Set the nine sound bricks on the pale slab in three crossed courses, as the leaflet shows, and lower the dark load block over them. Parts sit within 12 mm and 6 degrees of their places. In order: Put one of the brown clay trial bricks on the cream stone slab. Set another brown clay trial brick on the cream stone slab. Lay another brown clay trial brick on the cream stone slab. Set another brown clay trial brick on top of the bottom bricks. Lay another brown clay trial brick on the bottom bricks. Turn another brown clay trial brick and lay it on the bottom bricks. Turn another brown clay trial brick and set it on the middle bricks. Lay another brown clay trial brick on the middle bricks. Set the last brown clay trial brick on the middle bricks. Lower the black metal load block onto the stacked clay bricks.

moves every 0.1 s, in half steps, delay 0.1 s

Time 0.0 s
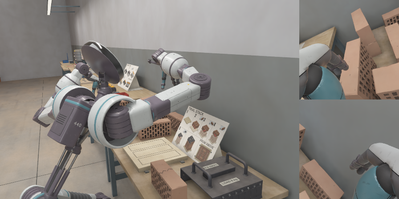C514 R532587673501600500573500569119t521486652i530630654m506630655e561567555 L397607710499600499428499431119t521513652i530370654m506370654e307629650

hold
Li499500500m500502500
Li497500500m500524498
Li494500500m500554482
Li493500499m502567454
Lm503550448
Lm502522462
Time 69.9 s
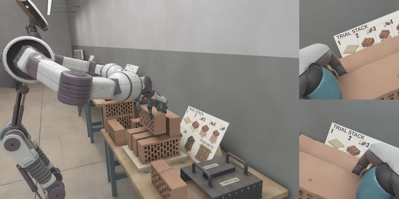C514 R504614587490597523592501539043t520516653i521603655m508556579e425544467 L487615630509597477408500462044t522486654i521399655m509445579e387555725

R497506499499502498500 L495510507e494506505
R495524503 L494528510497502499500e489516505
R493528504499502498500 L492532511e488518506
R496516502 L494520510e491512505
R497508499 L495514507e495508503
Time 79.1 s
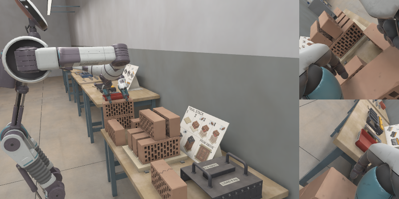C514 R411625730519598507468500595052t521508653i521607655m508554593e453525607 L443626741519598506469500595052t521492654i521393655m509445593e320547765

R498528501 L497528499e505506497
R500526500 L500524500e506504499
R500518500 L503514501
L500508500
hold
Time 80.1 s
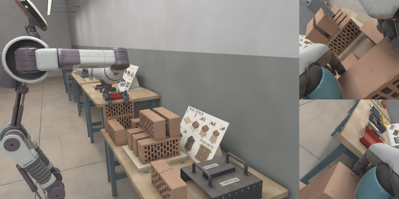C514 R410631730519598507468500595052t521508653i521607655m508554593e452531607 L443632741519598506469500595052t521492654i521393655m509445593e321549765

hold
hold
hold
Rt500503500i500498500 Lt500499500i500503500
Rt500505500i500496500 Lt500497500i500505500
hold
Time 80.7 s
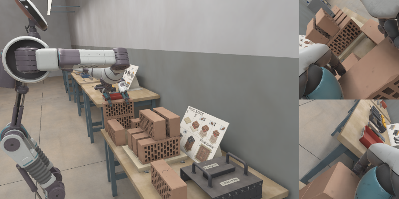C514 R411631730519598507468500595051t521509653i521606655m508554593e452531607 L443632741519598506469500595051t521491654i521394655m509445593e322549764

Rt500499500i500496500 Li500505500
Rt500499500i500496500 Lt500502500i500505500
Rt500501500i500501500 Lt501490499i501512499m500500498
Rt501514499i502488499m500500498 Lt502476498i503524497m500501496
Rt501528497i503475497m500499496 Lt502464494i504535493
Rt502537494i504465494 Lt502466495m500500496
Rm500500496 Lt502463494i505537492m500500496
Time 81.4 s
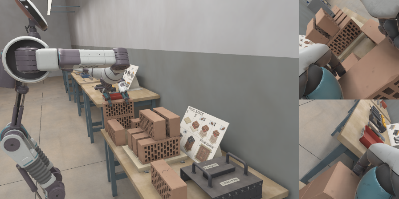C514 R411631730519598507468500595045t522513653i522602655m508554591e452531607 L444632741519598506469500595044t521488653i521400654m509446590e322549764

R500494500t503538493i505463493m500500496 L500494500m500500496
R501486497500498500500m500500496 L499486498m500500496
R502472490500496500500m500500496 L501474493500498500500m500500496
R505458479500494500500i504463492m500500496 L503458485500494500500
R511444461500490500500e515438468 L507442470500490500500t501463493m500500496
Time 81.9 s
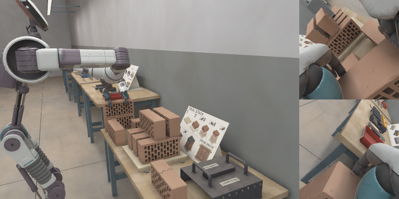C514 R411631729519598507467500594043t523514653i523601655m508554585e453530606 L444632741518598506468500595044t522488654i521400655m509446584e321549765

R516432435502484499500m500500496e520426451 L508430453500484500500
R522438417500478500500e525430431 L509438439500478500500
R531448403500474500500e530460406 L512448431500474500500m500499498
R537458398500472500500t501537493m500502499 L516458426500472500500
R540458398498472501500 L515458425499472498500e510476502
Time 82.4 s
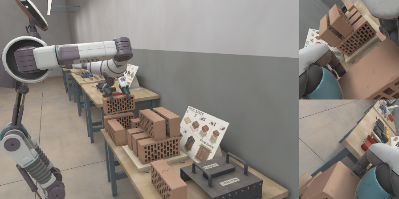C514 R416618713518598510452500588043t523514653i522601655m509554579e459516590 L447619730517598509453500588044t522488653i522400655m509445580e320543766

R541454400498472501500 L514456423499472498500e514474502
R538454399498472501500 L510456423499472498500e518476500
R540456398498472501500 L508458419500472500500e523480497
R543456399500472500500 L511454420499472498500e529482494
R544456401498472501500 L510456418499472498500e535486493
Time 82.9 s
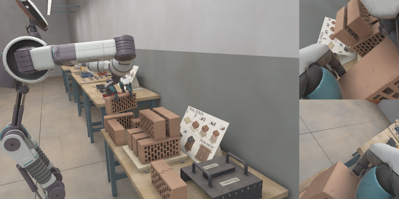C514 R426609687515598514430500572044t523514653i522601655m508556579e465515561 L452610712514598514431500573044t521487653i521400655m509445579e325537766

R544458401497472499500 L507458418498472501500e540490491
R545456403497472499500 L507456418498472501500e545494488
R547454404500472500500 L507452418499472498500e552496482
R546458402498472501500 L505456414500472500500e560498481
R547454404497472499500 L506456411500472500500e569496476
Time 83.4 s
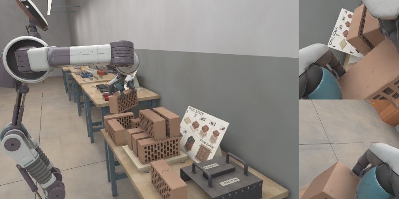C514 R438600661510598518414500550044t523514653i522601655m508556579e463520533 L456601692510598516414500552044t521487653i521400655m509445579e336536763

R550452405497472499500 L508454410502472499500e575494471
R551454406499472498500 L505454410500472500500e580494463
R549454407499472498500 L506456407500472500500e586492458
R548458406497472499500 L505460405500470500500e593492450
R550462405497470499500 L505464401500470500500e598494441
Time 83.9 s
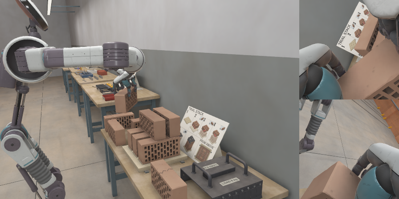C514 R450591636505598521403500525044t522514653i523601655m508556579e458519515 L459592671505598519403500526044t521487653i521399655m509445579e355535755

R553468406499470498500 L507468400501470502500e599494431
R554476405499470498500 L508474397501470502500e603496420
R554482405497468499500 L506482393503470501500e604500413
R554486403496468497500 L507488391502470499500e603502402
R554486405498468496500e487488475 L508488388500468500500e598502393
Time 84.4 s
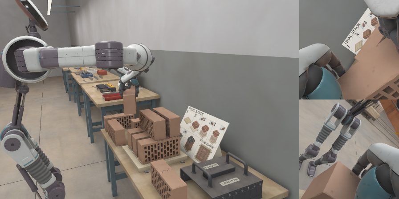C514 R464587611498598521400499495044t522514653i523601655m508556579e454518503 L462587647499598519400500496044t522487653i521399655m509445579e380535737

R554494407498468496500e488488477 L508494388500468500500e590506386
R550508409498470496500e491496482 L506508389501468502500e583516381
R543534422496474497500e494508488 L504534403501474502500e564530393
R533562445498482496500e498520496 L503562427501482502500e539544419
R518578473498490496500e503526505 L500582457500490500500e517550451
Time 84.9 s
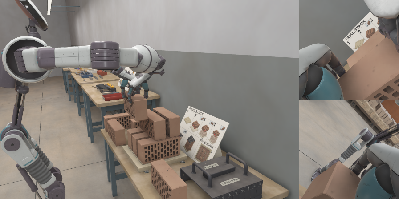C514 R477591586492598519406499466044t521514653i523601655m508556579e451519497 L465591620493598518406500467044t523487653i521399655m509445579e402540710

R505582493e505528511 L497584481e502548477
R500566504e505524511 L495568496e496536493
R496546505e505518509 L494548496e494526496
R495524503501502497500e503510505 L493526495e496516497
R498502501e501502502 L494506492e499506498
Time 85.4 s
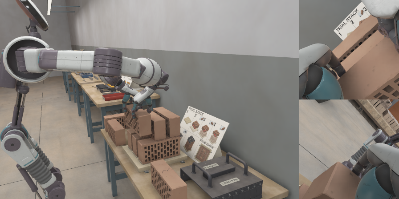C514 R480612583491598518408499461044t521514653i523601655m508556579e452526499 L466613616492598519408500461044t523487653i521399655m509445579e403552703

R496492502e500498500 L495494494
Re499498498
hold
R495498503501504497500 L495500496498504501500
R492514502499508498500 L497516495498508501500
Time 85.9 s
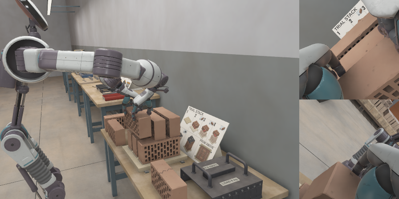C514 R480614582492598518408499461044t521514653i523601655m508556579e452527500 L466615615493598519408500462044t523487653i521399655m509445579e403553703

R491524500500510500500 L497526495498510501500e496512505
R494522501502510499500e499508498 L498524496498510501500e496508505
R496514502e500504500 L498516496e496506502
R496510505e502504504 L495512496e497508499
R495508503e502506504 L493508495e499508498
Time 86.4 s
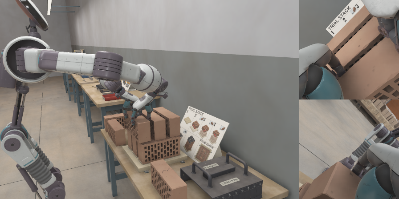C514 R479622582492598518406499465044t521514653i523601655m508556579e452529499 L466622616493598518406500466044t523487653i521399655m509445579e401556704

Re501502502 L495500494e501504497
Le501500497
hold
hold
R497504504t501519498i501481498 L495504496t500482498i502520498
Rt501500500i501500500 Lt501500500i500501500
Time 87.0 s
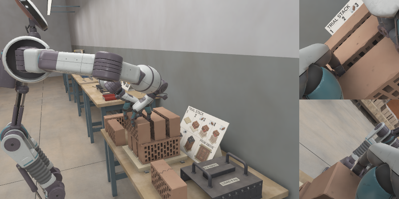C514 R479623582493598518406499466044t520514653i523601655m508556579e452530500 L466624616494598518406500466044t523487653i521399655m509445579e401557704

Rt500499500i500501500 Lt500501500i500499500
Ri500501500 Lt500502500
Rt499500500i499501500 L498502496501502502500t500502500
Rt499500500i500501500 Lt500502500i500502500
Rt499496500i500505500m500500501 Lt500505500i500499500m500500501
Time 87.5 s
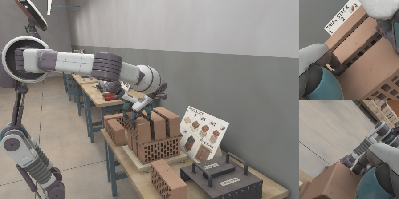C514 R479624582494598519406500466048t521511653i523603655m508556579e452530500 L466625615494598518406500467048t523488653i520394654m509445579e401557703

Rt500494500i500507500m500499506 Li501497500m500501507
Ri499504500m500498509 Lt499503500i502497500
Rt500495499i499500500m500498509 Lm500500507
R501490502m500500507 L499488503t499499500m500500507
R500468504m500501505 L498468505i500501500m500500507e504478507
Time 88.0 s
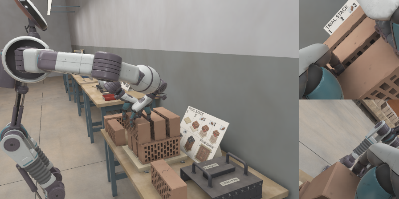C514 R478624582494598519406501467052t521509654i522609655m508554587e452530499 L465625615493598518406500467053t522492653i522391654m509446585e401557703

R493444517 L492444520e498464523
R477430539t500499500m500500502 L478430540e487460545
R461440565t500502500 L463438564i500501500e470466565
R453464587498498501500 L452464585500498500500i500501500e453478580
R446488597 L446486597e442486588
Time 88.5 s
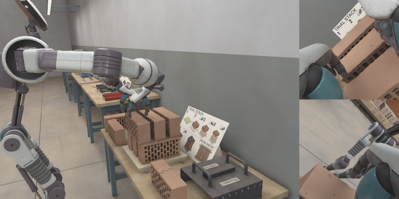C514 R474611590494598519406501467054t521506653i522607655m508554593e453526501 L461612622494598518406500467052t521491653i522392654m509446592e398550712

R446498600501498502500t500502501e528502562 L447498602501498502500e434492590
R446498597e525502566 L447500599501498502500e428490587
R446498597503498501500t500501500e525502570 L446500595501498502500e421488583
R444500596e522506574 L444502596501498502500e417488579
R445502598e521510577 L445504598e411488577
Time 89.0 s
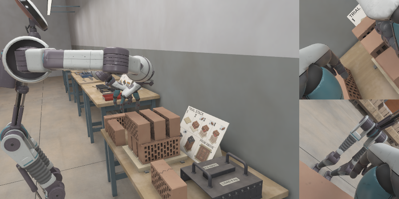C514 R460609616493598518406500465052t521509654i522607655m508554593e460526518 L447610648494598518406500466052t521491653i522392654m509446592e380547736

R446510597500498500500e519514580 L446510597e407490573
R447524594e516520584 L450524595501498502500e403496565
R453544587e512528579 L453544587e405506556
R457560578503500501500e507536575 L457560578500498500500e412514543
R460576568503498501500e503546571 L461576569500498500500e419522535
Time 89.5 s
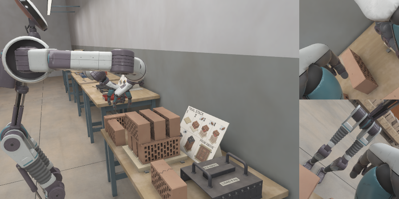C514 R446614640493598517407500464052t521509653i522607655m508554593e464530540 L432615673493598518406500465052t521491653i522392654m509446592e354546754

R466584560e498550566 L467582562e428524526
R469588558e494552566 L468586559e433524519
R468592557e491554565 L467590558500498500500e436526515
R472586550e487552558 L472586550e445526510
R479576538e488546547 L478576540e460524505
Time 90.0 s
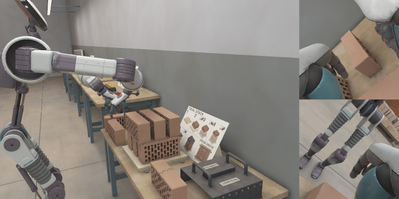C514 R436636657492598518407499463052t521509653i522607655m508554593e463543560 L423637690492598518407499464052t521491653i522392654m509446592e335552760

R488554524 L486554525e475516504
R495528507 L494526510
hold
R503498496502500499500
hold
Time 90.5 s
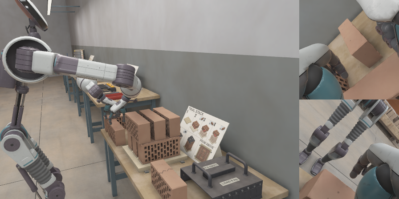C514 R433648663493598518407500463052t521509653i522607655m508554593e461550567 L420649696492598518407500463052t521491653i522392654m509446592e330555761

L500502500
hold
R501500502 L500500500
R501500502
hold
hold
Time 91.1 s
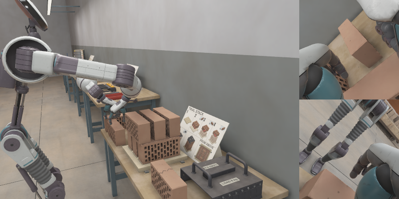C514 R433648663493598519407500463052t521509653i522607655m508554593e461551567 L419649696492598518407500463052t521491653i522392654m509446592e330555761

R499520498 L500520500
R499540494 L500540500500498500500
R499546494 L500546500
R501534497e495514507 L501536502e505514493
R500528500 L501528502
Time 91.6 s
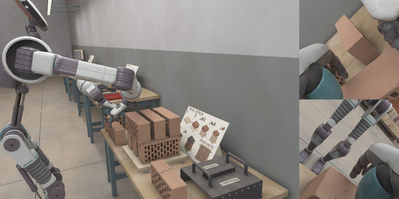C514 R433655662492598519407500463052t521509653i522607655m508554593e460555567 L420656696492598518407500462052t521491653i522392654m509446592e330559760

R499528498 L498528501
R497528499 L497530499
R500524500 L500526500
R501514502
R500506500 L500506500
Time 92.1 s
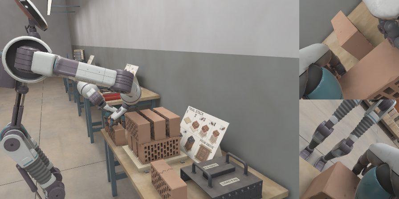C514 R433662662492598519407500463052t521509653i522607655m508554593e459559568 L419663696492598518407500462052t521491653i522392654m509446592e331562758

L499500498
hold
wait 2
Rt500504500i500497500 Lt500497500i500504500
Rt500506500i500496500 Lt500496500i500506500
Ri500496500 Lt500496500
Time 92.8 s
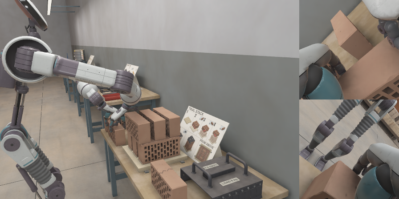C514 R433663662493598519407500463051t521509653i522607655m508554593e458559568 L419664696492598518407500462051t521491653i522393654m509446592e331563758

Rt500501500i500496500 Lt500496500i500505500
Rt500506500i500494500 Lt500494500i500507500
Rt501520499i501481499m500500497 Lt501481498i502520498m500500497
Rt502533495i503469495m500499496 Lt502468495i504532495m500501496
Rt503536494i504465494 Lt502464494i504535494
R500494500t503538493i505464493m500500496 L500494500t502463493i504537493m500500496
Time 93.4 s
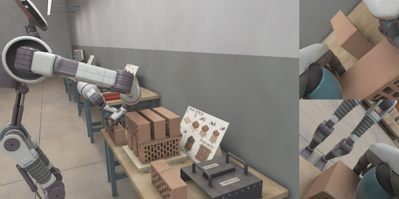C514 R433663662493598519407500463043t521514653i521602655m508554590e458559568 L419664696492598518407500462043t522486653i522398654m509446589e331563758

R500484500m500500496 L502484499m500500496
R501468497m500500496e507478496 L502468499m500500496e503482505
R502448495i504464493m500500496e511464490 L505448497501502497500i505537493m500500496e502472508
R504424491500504500500e513454477 L508426494e503462510
R503400483500506500500m500500496e516452465 L511400486500504500500m500500496e505458511
